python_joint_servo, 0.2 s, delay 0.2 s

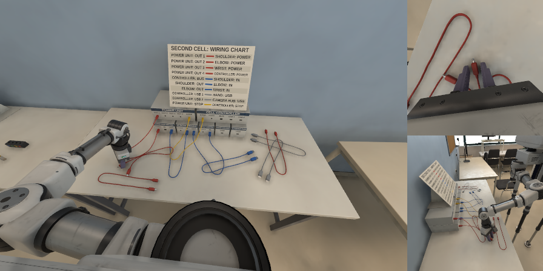R joints -90 94 109 90 -80 -84 -135, 561 458 16, -23 25 -94, 73 68 0, 26. Torso joints 647. Base. Head 5 49. Camera 248 7 636, 66 6 -75, 9 -100 0
arm.servo_j([-1.569, 1.646, 1.910, 1.572, -1.393, -1.473, -2.358])
arm.gripper.move(0.026)
torso.move(0.647)
base.move(0.000, 0.000, 0.000)
head.move(0.090, 0.849)

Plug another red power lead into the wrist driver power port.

arm.servo_j([-1.567, 1.640, 1.914, 1.568, -1.388, -1.469, -2.357])
arm.gripper.move(0.000)
head.move(0.088, 0.849)
